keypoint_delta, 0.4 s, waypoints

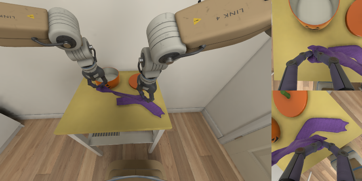R 34 359 304, -8 97 23, 70 22 -68, 0, tips 0 6 142, 0 21 145. L -190 358 377, 0 97 25, 99 -4 14, 1, tips 0 -3 144, 0 -20 146. Base. Head 0 46. Camera 480, 0 72 69, 100 0 0

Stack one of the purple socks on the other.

R501500499500500501500500501t500515489i500473489 L501500500496499499505499500t500492496i500514495 B500415499
